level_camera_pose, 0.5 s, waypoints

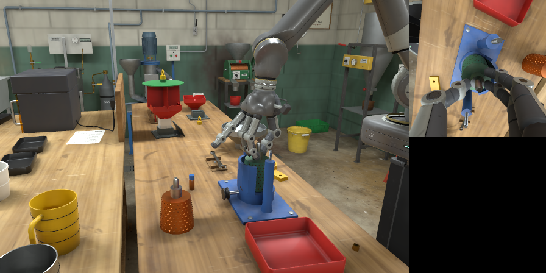R 153 322 892, -9 100 -5, -88 -10 -47, 26, tips 0 -26 176, 30 22 178, 0 23 178, -30 125 157. Camera 486, 0 30 95, 100 0 0
R538581473491600495412490453026t500500500i500500500m500500500r500500500

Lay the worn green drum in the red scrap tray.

R538581473491600495412490453027t500498500i500493500
